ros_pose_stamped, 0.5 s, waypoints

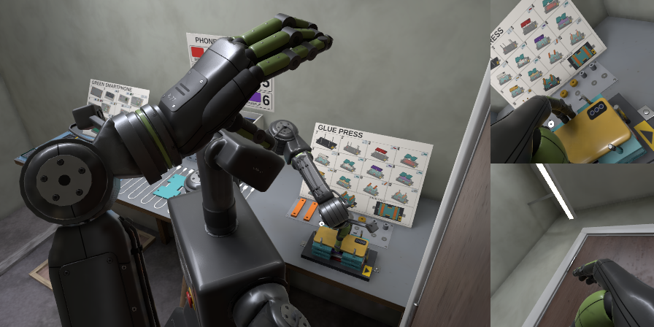R 56 -200 770, 91 15 -39, 39 4 92, 96, tips 15 -12 123, 21 106 124, 4 106 125, -13 107 122, -28 104 102. L 435 131 81, 0 2 -100, -77 -64 -1, 70, tips 15 -5 124, 24 -90 126, 7 -90 125, -10 -43 56, -22 -42 51. Base. Camera -107 -522 920, 28 78 -55, 93 -36 -4
right_pose: {position: {x: 0.0558, y: -0.2001, z: 0.7703}, orientation: {x: 0.548, y: 0.630, z: 0.426, w: 0.349}}
right_gripper: {position: 0.0960}
right_thumb: {thumb_x: 0.0150, thumb_y: -0.0120, thumb_z: 0.1231}
right_index: {index_x: 0.0211, index_y: 0.1057, index_z: 0.1242}
right_middle: {middle_x: 0.0040, middle_y: 0.1063, middle_z: 0.1253}
right_ring: {ring_x: -0.0125, ring_y: 0.1067, ring_z: 0.1216}
right_little: {little_x: -0.0281, little_y: 0.1044, little_z: 0.1022}
left_pose: {position: {x: 0.4350, y: 0.1313, z: 0.0807}, orientation: {x: -0.905, y: 0.425, z: 0.007, w: 0.009}}
left_gripper: {position: 0.0696}
left_thumb: {thumb_x: 0.0148, thumb_y: -0.0052, thumb_z: 0.1242}
left_index: {index_x: 0.0241, index_y: -0.0898, index_z: 0.1256}
left_middle: {middle_x: 0.0068, middle_y: -0.0898, middle_z: 0.1254}
left_ring: {ring_x: -0.0097, ring_y: -0.0431, ring_z: 0.0558}
left_little: {little_x: -0.0218, little_y: -0.0417, little_z: 0.0513}
base: {forward: 0.0000, left: 0.0000, turn_left: 0.000}

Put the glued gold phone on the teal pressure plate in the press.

right_pose: {position: {x: 0.0555, y: -0.2001, z: 0.7703}, orientation: {x: 0.548, y: 0.630, z: 0.426, w: 0.349}}
right_thumb: {thumb_x: 0.0149, thumb_y: -0.0120, thumb_z: 0.1231}
left_pose: {position: {x: 0.4353, y: 0.1316, z: 0.0941}, orientation: {x: -0.905, y: 0.424, z: 0.007, w: 0.010}}
left_gripper: {position: 0.0828}
left_thumb: {thumb_x: 0.0148, thumb_y: 0.0041, thumb_z: 0.1241}
left_index: {index_x: 0.0240, index_y: -0.0980, index_z: 0.1255}
left_middle: {middle_x: 0.0067, middle_y: -0.0981, middle_z: 0.1255}
left_ring: {ring_x: -0.0097, ring_y: -0.0422, ring_z: 0.0577}
left_little: {little_x: -0.0213, little_y: -0.0413, little_z: 0.0517}
base: {forward: 0.0001, left: -0.0003, turn_left: 0.000}
